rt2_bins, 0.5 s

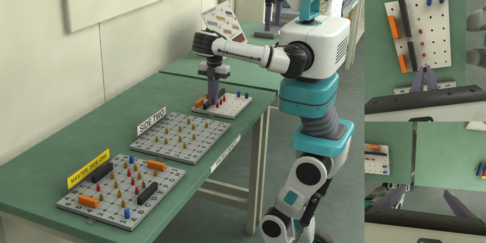R 360 -423 279, 0 0 -100, 0 -100 0, 128. L 428 80 47, 0 -1 -100, -100 -5 0, 10. Base. Camera -422 1834 856, 45 -79 -42, -87 -50 -1

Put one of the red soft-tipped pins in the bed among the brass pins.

0 128 128 128 128 128 128 0 149 193 145 128 128 128 254 128 128 128
